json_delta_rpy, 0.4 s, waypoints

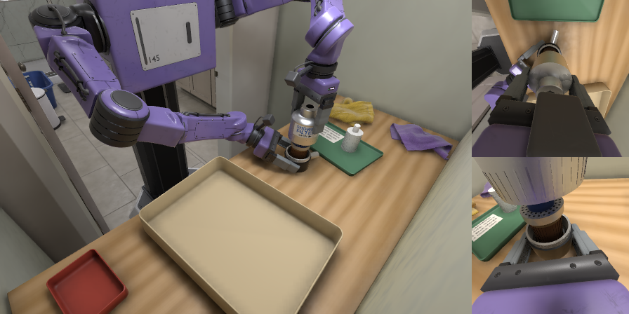R 517 144 22, 81 47 -36, 50 -87 0, 77. L 524 142 164, 0 0 -100, 96 -28 0, 79. Camera 798 -373 511, -54 52 -66, 68 73 2

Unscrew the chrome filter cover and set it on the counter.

{"right": {"position": {"x": -0.3, "y": -0.4, "z": 0.9}, "rotation": {"roll": 0.1, "pitch": -0.2, "yaw": 0.0}, "grip": 0.72}, "left": {"position": {"x": 55.8, "y": -56.5, "z": -23.0}, "rotation": {"roll": 0.2, "pitch": -0.1, "yaw": -12.2}, "grip": 0.73}}
